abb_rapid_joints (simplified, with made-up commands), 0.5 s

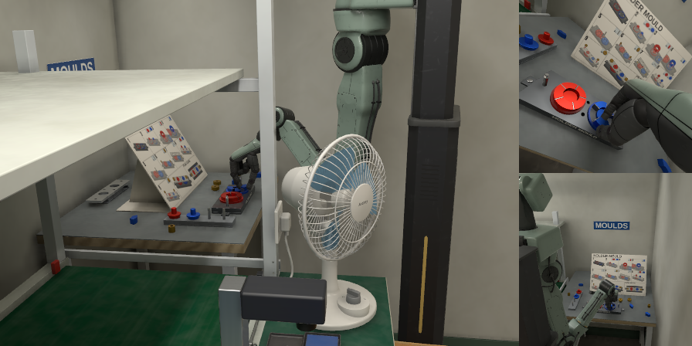R joints 32 0 129 21 -95 -27, 484 -147 846, 3 -1 -100, 100 6 3, 4, tips 19 39 148, 22 70 150, 8 54 76, -13 51 68. Torso joints 581. Base. Camera -149 1437 1371, 33 -90 -27, -94 -33 -3
MoveAbsJ [32.0,-0.3,129.1,21.1,-95.3,-27.4], v10, fine, tool0;
g_MoveTo 3.6;
Set_thumb [19.3,39.1,148.5];
Set_index [21.6,69.7,149.9];
Set_middle [8.1,53.9,76.0];
Set_ring [-13.5,51.3,67.7];
Set_torso [581.0];
Set_base [0.0,0.0,0.0];

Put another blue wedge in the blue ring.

MoveAbsJ [32.0,-0.4,129.0,21.1,-95.1,-27.5], v10, fine, tool0;
g_MoveTo 6.8;
Set_thumb [19.1,36.5,148.3];
Set_index [21.5,72.1,150.1];
Set_middle [8.1,53.1,76.4];
Set_ring [-13.5,51.4,67.6];
